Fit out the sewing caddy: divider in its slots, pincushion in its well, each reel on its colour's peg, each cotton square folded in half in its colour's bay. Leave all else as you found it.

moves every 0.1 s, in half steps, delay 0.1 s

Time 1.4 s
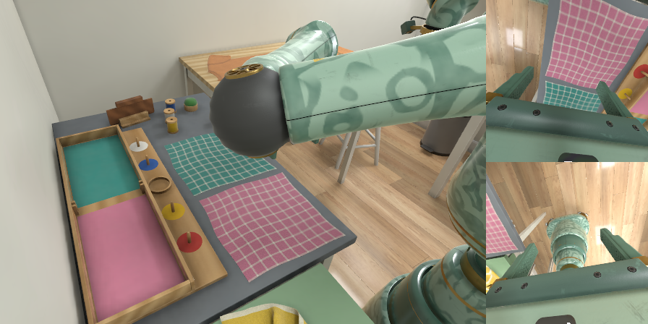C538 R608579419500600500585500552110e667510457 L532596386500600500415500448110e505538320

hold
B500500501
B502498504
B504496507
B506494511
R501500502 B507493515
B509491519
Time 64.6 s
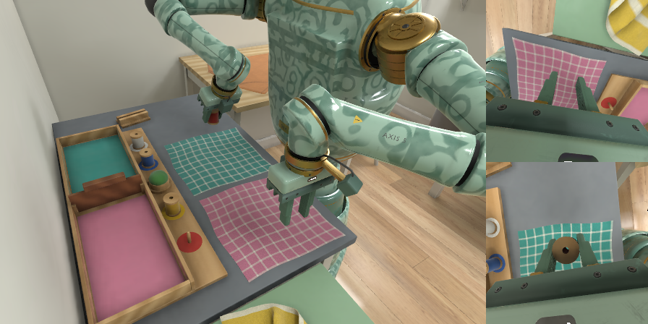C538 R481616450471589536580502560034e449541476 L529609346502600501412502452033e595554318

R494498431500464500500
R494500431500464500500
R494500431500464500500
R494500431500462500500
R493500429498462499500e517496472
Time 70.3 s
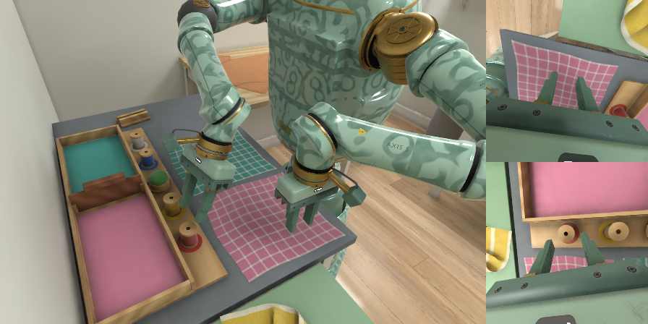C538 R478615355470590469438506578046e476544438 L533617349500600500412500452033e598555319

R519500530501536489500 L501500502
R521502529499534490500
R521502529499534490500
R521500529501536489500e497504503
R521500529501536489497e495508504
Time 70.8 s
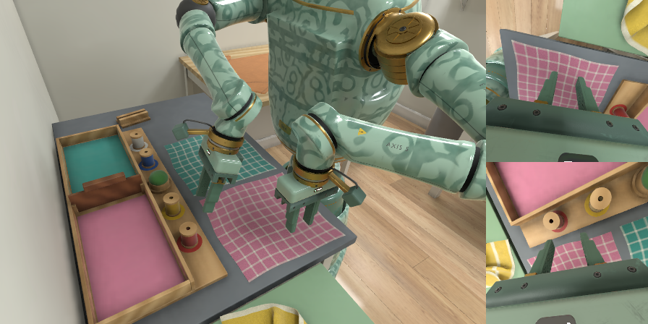C538 R484615364471594480472512595046e475543439 L533617349500600500412500452033e598555319

R521502529499536490500
R521502529499534490500
R521502529499534490500
R521502529499534490497
R523502529501534489500
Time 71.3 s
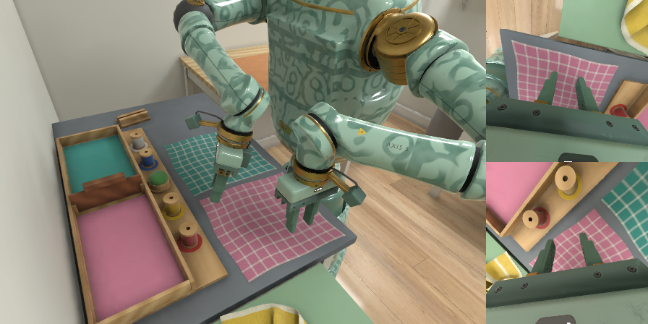C538 R490616371475596487505514599040e473544440 L533617349500600500412500452033e598555319

R521500529501536489500
R521500529499536490500
R523500529499534490500
R523502529501534489500
R523502529501536489497
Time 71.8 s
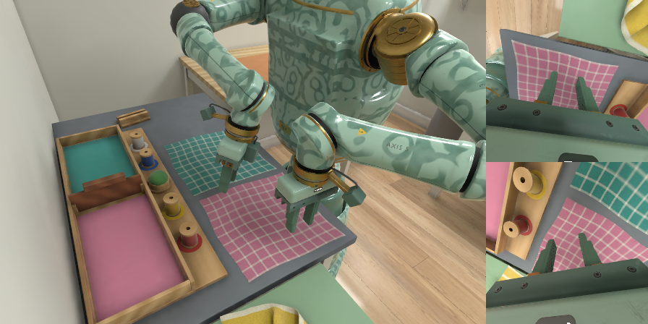C538 R496616379482598494538512591040e471546442 L533617349500600500412500452033e598555319

R523502529499534490500
R523500527499534490500
R521500527499536490500e488522516
R523500529499536490497e488526516
R523500529499534490500
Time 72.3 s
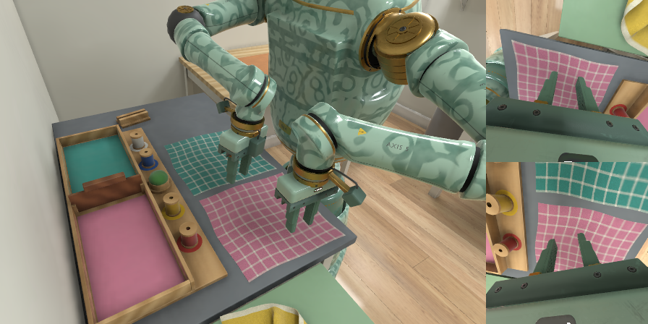C538 R502617386490599498567508574034e468551446 L533617349500600500412500452033e598555319

R521502527501534489500
R520502525501534489500 L500498500
R519500523500530492500
R516500518500522494500
R510500512501516496500
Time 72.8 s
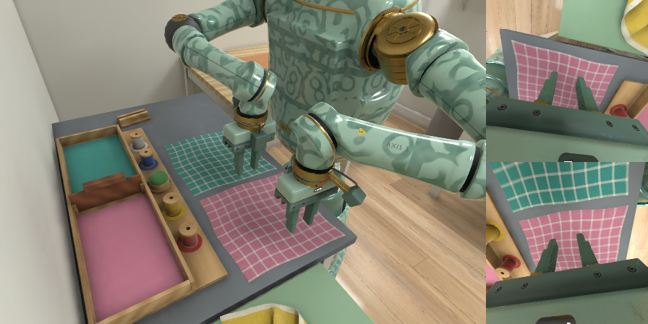C538 R507617393498600499586502552034e465556450 L533617349500600500412500452033e598555319

hold
R502500501
hold
hold
R502522501 L501522502
R502546501 L499546502
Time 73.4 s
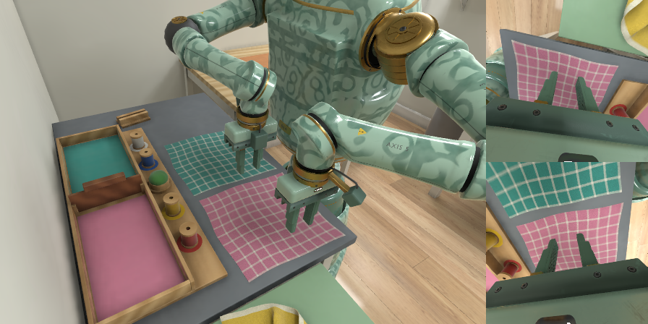C538 R508617393499600500587501549034e465556450 L533617349500600500412500452033e598555319

R504562501 L499560502
R505564503 L501564502
R502554501 L501554502501500502500
R501542502 L500540500
R501530502 L500528500
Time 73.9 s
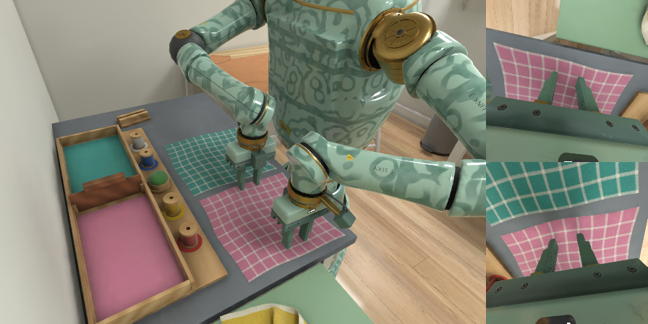C538 R509633394499600500587501549034e468566451 L533633349500600500412500452033e597562320

R501518502 L500518500500500500500
R500508500 L501508502
R500504500500500500497 L501504502
hold
hold
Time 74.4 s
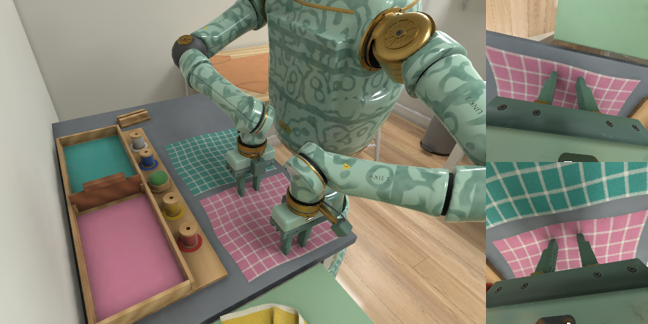C538 R509636394499600500587501549032e468568451 L533636349500600500412500452033e597563320

hold
hold
R500502500500500500492 L501504502500500500492
hold
R499502498500500500492 L500502500501500502492
hold
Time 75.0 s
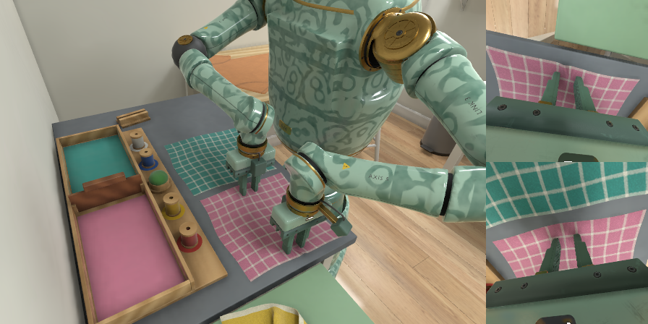C538 R509636394499600500587501549017e468568451 L533636349500600500412500452020e597563320

R498502501500500500493 L500502500500500500492
hold
R500502500500502500496 L499502498500500500495
hold
R500502500500500500497 L500502500501500502497
